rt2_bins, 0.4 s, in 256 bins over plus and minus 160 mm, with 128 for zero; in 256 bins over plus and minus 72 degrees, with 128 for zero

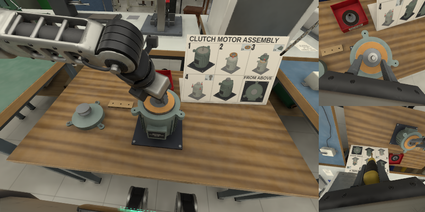R 394 -259 473, 29 3 -96, -36 93 -9, 29. L 386 46 203, 38 -20 -90, -47 -88 0, 52. Base. Head 6 51. Camera 116 8 489, 63 7 -78, 11 -99 0

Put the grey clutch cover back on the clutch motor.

0 128 128 128 128 128 128 254 122 184 152 129 131 138 80 128 128 128 128 128
